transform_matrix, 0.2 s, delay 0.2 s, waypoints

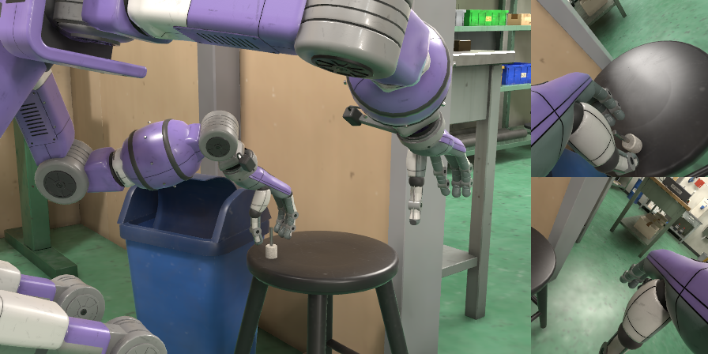R 595 -290 614, 16 4 -99, 95 25 17, 96, tips 15 -12 123, 21 106 124, 4 107 125, -13 107 122. L 536 34 495, 0 0 -100, -100 0 0, 47, tips 15 -15 125, 21 -78 125, 4 -78 125, -12 -78 122. Camera -204 -940 878, 58 78 -22, 80 -60 -1
right matrix: -0.250 0.955 0.160 0.595 0.968 0.247 0.040 -0.290 -0.002 0.165 -0.986 0.614; gripper: 0.096; thumb: 0.015 -0.012 0.123; index: 0.021 0.106 0.124; middle: 0.004 0.107 0.125; ring: -0.013 0.107 0.122
left matrix: -0.001 -1.000 -0.002 0.536 -1.000 0.001 -0.002 0.034 0.002 0.002 -1.000 0.495; gripper: 0.047; thumb: 0.015 -0.015 0.125; index: 0.021 -0.078 0.125; middle: 0.004 -0.078 0.125; ring: -0.012 -0.078 0.122

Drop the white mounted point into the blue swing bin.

right matrix: -0.248 0.955 0.160 0.595 0.969 0.244 0.046 -0.290 0.005 0.166 -0.986 0.614; middle: 0.003 0.107 0.125
left matrix: 0.004 -1.000 0.003 0.536 -1.000 -0.004 -0.001 0.034 0.001 -0.003 -1.000 0.469; gripper: 0.016; thumb: 0.015 -0.031 0.125; index: 0.021 -0.059 0.126; middle: 0.004 -0.058 0.125; ring: -0.012 -0.059 0.122
